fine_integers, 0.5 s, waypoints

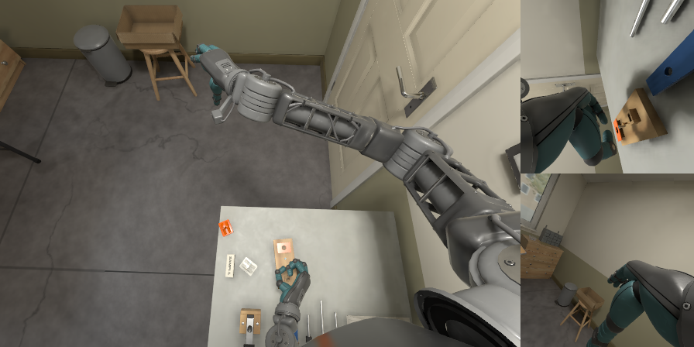R 661 -129 363, 53 17 -83, 84 -1 54, 96, tips 15 -12 123, 21 106 124, 4 106 125, -13 107 122. L 177 -101 53, 82 -5 -57, 5 100 -1, 5, tips 17 -33 106, 18 -62 108, 6 -44 74, -10 -40 66. Base. Camera 208 -28 844, 31 -18 -93, -50 -87 0
66089,-12937,36267,19163,19952,7367,9600,1495,-1203,12306,2111,10565,12424,396,10633,12532,-1254,10668,12163,17736,-10091,5334,506,21754,-432,519,1737,-3250,10593,1811,-6182,10814,621,-4357,7428,-987,-4043,6573,0,0,0

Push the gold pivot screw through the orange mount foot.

66092,-12944,36263,19163,19952,7367,9600,1492,-1200,12307,2112,10562,12425,393,10631,12533,-1256,10666,12164,17392,-10185,1880,613,21433,-454,530,1740,-3272,10615,1805,-6192,10820,613,-4424,7422,-988,-4043,6562,3,2,-4
